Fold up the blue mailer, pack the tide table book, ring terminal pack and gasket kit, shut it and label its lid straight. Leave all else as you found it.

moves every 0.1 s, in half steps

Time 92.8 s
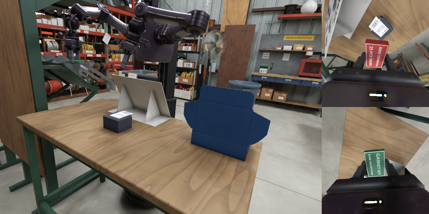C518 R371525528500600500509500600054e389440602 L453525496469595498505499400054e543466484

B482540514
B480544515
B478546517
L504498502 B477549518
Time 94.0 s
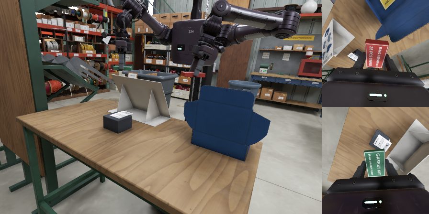C518 R457525477500600500492500600054e460440554 L544525459470595493523500403054e633466464

B473559521
B474558521
B474557520
B474556520
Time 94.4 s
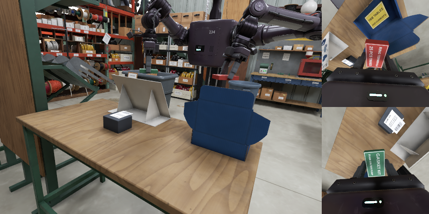C518 R491525462500600500485500599054e489440539 L578525450470595491529500404054e667466460

B475553519
B477551518
B478548517
B479545517
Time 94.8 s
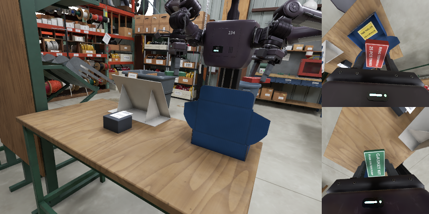C518 R521525451500600500480500598054e515440528 L608525444471595489534500406054e697466459

B481542516
B483539514
B484535512
B486531511
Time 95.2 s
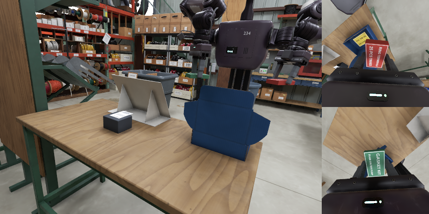C518 R543525444500600500476500597054e535440520 L631525440471595488538500408054e720466459

B488526510
B490522508
B492517506
B495513504
